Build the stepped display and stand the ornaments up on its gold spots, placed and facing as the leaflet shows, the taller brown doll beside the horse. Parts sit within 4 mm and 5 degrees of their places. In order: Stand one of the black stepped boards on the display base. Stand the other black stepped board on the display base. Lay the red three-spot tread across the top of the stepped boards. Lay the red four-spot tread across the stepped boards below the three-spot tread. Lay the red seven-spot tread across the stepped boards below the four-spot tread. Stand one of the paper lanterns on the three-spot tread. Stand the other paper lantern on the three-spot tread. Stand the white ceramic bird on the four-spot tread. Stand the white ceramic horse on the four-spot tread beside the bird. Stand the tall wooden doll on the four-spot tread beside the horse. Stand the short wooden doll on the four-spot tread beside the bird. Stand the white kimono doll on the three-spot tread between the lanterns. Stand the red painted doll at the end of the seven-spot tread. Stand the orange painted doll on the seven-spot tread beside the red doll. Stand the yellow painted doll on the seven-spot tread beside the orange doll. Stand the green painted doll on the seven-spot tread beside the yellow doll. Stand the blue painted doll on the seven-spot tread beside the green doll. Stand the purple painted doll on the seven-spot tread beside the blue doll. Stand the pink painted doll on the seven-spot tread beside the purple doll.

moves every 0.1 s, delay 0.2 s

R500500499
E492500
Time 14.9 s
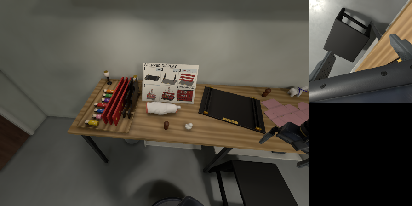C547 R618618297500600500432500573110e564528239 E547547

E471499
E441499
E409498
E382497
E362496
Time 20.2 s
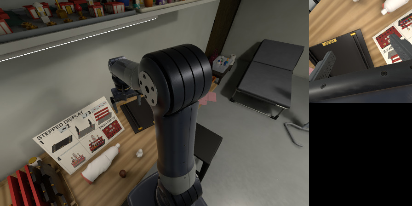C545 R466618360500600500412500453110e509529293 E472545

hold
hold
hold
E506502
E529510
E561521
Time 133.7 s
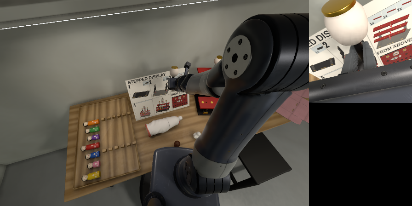C557 R532635378483567572598512512012e543527288 E506557

R557498512505512499500
R556497512505511499500
R557497511506511498500
R558497511507511497500
R557498510506511497500
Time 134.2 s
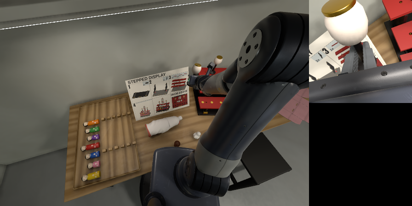C557 R560635384498561579599512494012e551529292 E506557

R556498510506510496500
R557497511507510495500
R557497511508510494500
R556498511508509493500
R555499513507508492500
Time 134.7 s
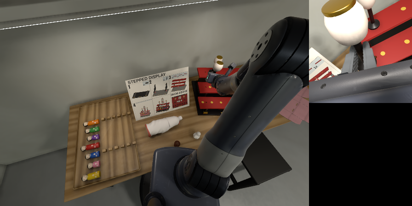C557 R591634390517550585597508476012e562534299 E506557

R555500515505506494500
R552501517503504497500
R551502520
R549503522500500499500
R549504524
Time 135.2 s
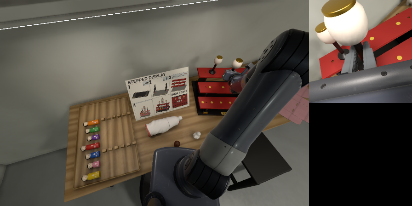C557 R621634398533538587593501464012e575543306 E506557

R547505525
R546506527
R545507529
R542507529
R537508526
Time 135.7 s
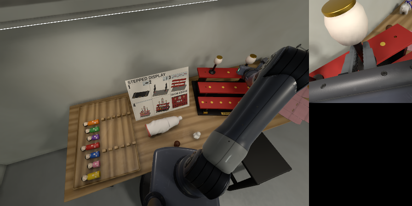C557 R650637414533538586593500464012e591561315 E506557

R529512520
R519515514
R508514507
R501510502
R499504500
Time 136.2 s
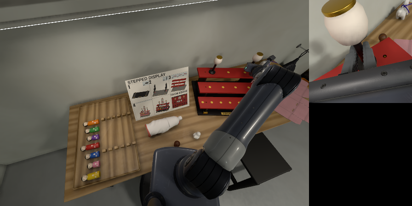C557 R666644424533538586593500464012e599577319 E506557

hold
hold
hold
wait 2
R497498498
hold
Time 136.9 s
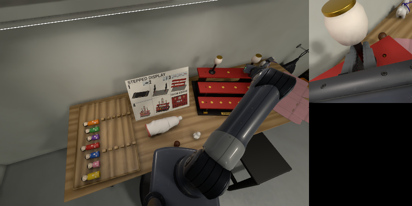C557 R667647425533538587593500464012e599580320 E506557

hold
hold
R500502500
R500504500501500500500
R500506500
R500506499
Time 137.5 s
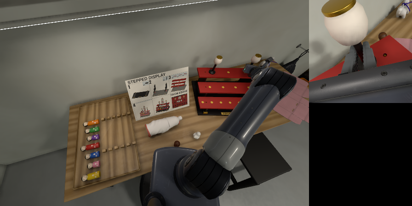C557 R666647425533538587593500464012e599580320 E506557

R499506499
R499505499
hold
hold
R499501499500501500523
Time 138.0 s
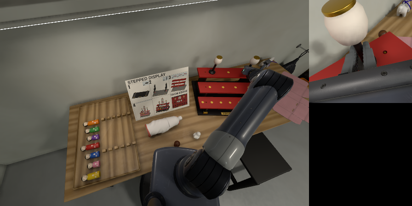C557 R666650425533537587593500464012e600582321 E506557

R499500499
R499499499500500500500
R500498499
hold
hold
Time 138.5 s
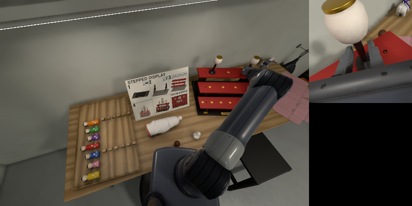C557 R666651425534537587593500464035e600582321 E506557

hold
hold
R497496493
R494493486
R491489477
R488487471500499500500
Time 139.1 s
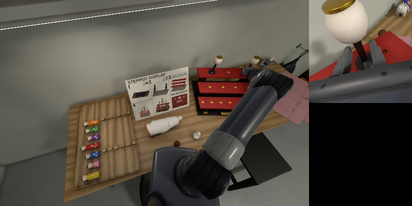C557 R666650424534537587593500464035e600581321 E506557

R484484464498496498500
R480484460497492496524
R476485459496488494500
R472488460494485493500
R469490461494483493500
